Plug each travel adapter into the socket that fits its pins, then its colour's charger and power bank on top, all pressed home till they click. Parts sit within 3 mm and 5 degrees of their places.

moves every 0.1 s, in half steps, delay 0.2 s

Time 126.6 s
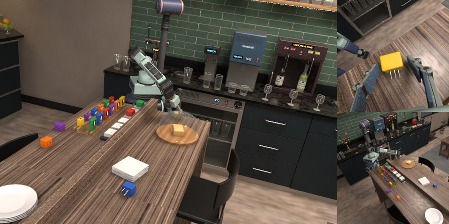C523 R539705725534582546580501440074e465621759

R500498500493500505500
R502494500485500510500
R503490506474500518500
R503488506465500527500
R505488505458500532500
R504494503456500532500
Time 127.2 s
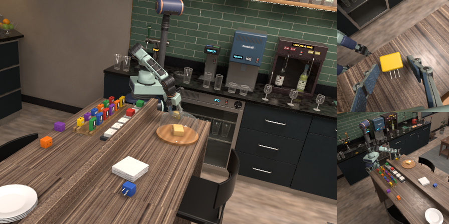C523 R539704725528589537580500440074e466613763

R505498505456500532500
R505500505458500532500
R505498507456500534500
R505496507456500534500e581460548
R507496507456500532500e578476540
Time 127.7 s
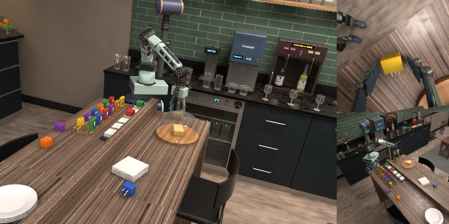C523 R540703726499600498580500440074e481591777

R505500505456502532500
R505502505456502534500
R505502505456500534500
R503506504458500532500
R502510502462502529500
